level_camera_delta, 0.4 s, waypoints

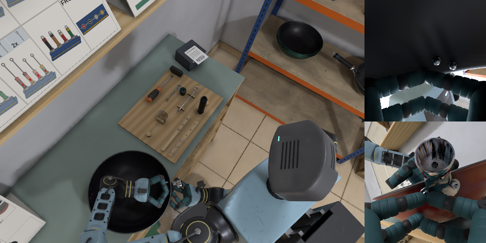R 30 1028 218, -95 -32 -5, -15 32 94, 0, tips 19 -6 109, 19 9 110, -19 1 108, -19 -9 119. L 40 991 220, 99 17 0, 5 -29 95, 0, tips 19 6 109, 19 -7 109, -19 -5 108, -19 5 108. Base. Camera 1090, 8 88 46, 100 -9 0

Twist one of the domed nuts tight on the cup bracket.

R499500500500500500500t500502499i500497498m500498499r500502500 L495515486611554505500t500490492i500516486m500514488r500487488 B500500500
